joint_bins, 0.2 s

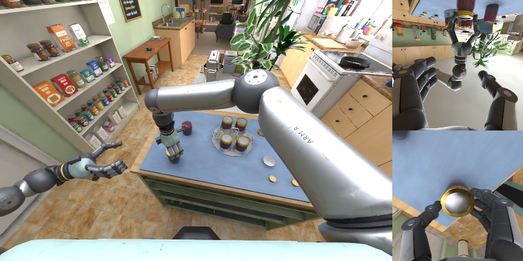R joints 99 -12 -110 73 -72 15 -41, 498 126 989, 1 -1 -100, -80 -60 0, 61, tips 0 -40 145, 23 33 147, 0 39 146, -23 32 146. L joints 79 105 -121 120 15 51 -30, 393 298 1115, 44 -90 -2, 90 44 1, 84, tips 0 51 145, 23 -50 146, 0 -50 147, -23 -50 147. Torso joints 818. Base. Camera 132 4 1544, 67 0 -74, 1 -100 0

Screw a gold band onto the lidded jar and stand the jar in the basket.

128 129 128 129 130 129 209 93 128 128 128 128 128 128 128 128 128 128 128 128 128 128 128 128 128 128 128 170 128 128 128 128 128 128 128 128 128 128 128 128 128 128 128 128
